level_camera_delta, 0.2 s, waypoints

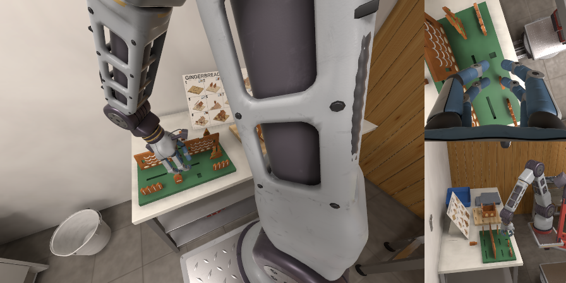R -103 412 316, 40 92 5, 9 2 -100, 20, tips 18 -18 147, 18 18 147, -18 18 147, -18 -18 147. Base. Camera 531, 0 69 72, 100 0 0

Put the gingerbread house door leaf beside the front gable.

R471514485499479499499t500500500i500500500m500501500r500501500 B500500500
